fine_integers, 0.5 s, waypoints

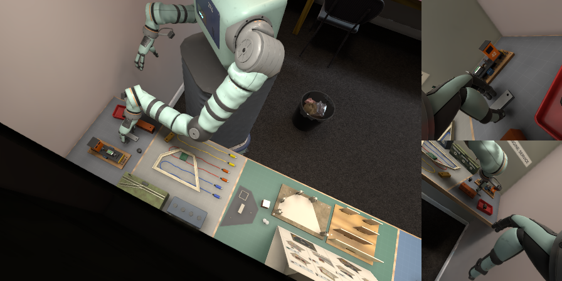R 283 -182 123, 0 0 -100, 90 43 0, 81, tips 13 -10 103, 18 89 104, 3 90 105. L 472 79 21, 0 0 -100, -80 -59 0, 31, tips 13 -18 104, 18 -61 105, 3 -63 105. Base. Camera 370 576 932, -21 -34 -92, -91 41 6
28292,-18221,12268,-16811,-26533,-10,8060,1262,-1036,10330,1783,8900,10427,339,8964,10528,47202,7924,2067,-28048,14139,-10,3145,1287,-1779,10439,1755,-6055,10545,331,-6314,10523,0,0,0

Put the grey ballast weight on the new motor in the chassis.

28296,-18214,12271,-16818,-26544,-9,8060,1258,-1031,10331,1784,8896,10429,337,8961,10529,47162,7977,1261,-28053,14139,-28,1469,1300,-2570,10438,1754,-5221,10549,331,-5213,10542,-6,4,1
